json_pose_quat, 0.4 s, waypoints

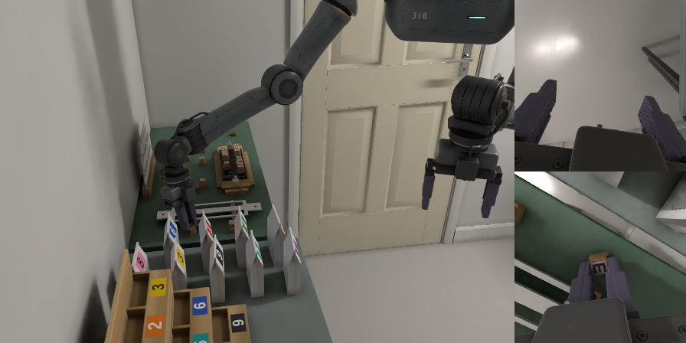R 430 -606 36, 9 18 -98, 91 -43 0, 17. L 565 29 291, 0 0 -100, 0 -100 0, 94. Base. Camera 1365 -96 773, -83 -27 -48, -30 95 -2
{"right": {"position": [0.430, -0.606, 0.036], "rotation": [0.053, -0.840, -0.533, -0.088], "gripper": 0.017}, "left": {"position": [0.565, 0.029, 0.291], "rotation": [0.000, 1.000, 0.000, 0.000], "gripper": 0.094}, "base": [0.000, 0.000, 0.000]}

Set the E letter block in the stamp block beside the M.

{"right": {"position": [0.429, -0.606, 0.050], "rotation": [0.053, -0.841, -0.532, -0.088], "gripper": 0.009}}
